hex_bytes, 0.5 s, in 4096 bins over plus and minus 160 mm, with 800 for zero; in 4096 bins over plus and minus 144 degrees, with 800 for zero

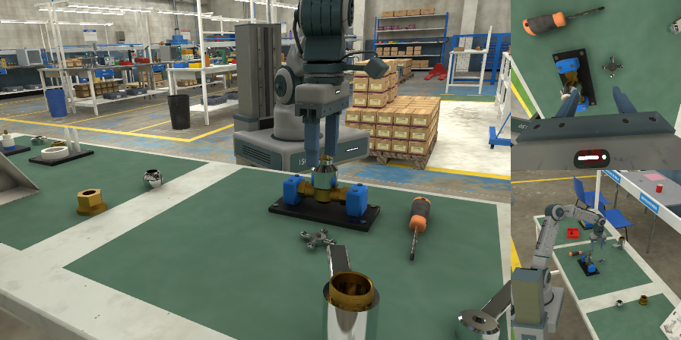R 108 183 616, 0 100 1, -57 0 -82, 63. Base. Camera 325, -1 32 95, 100 4 0

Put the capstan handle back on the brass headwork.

8A6A2EC258018005FF6CF800800800
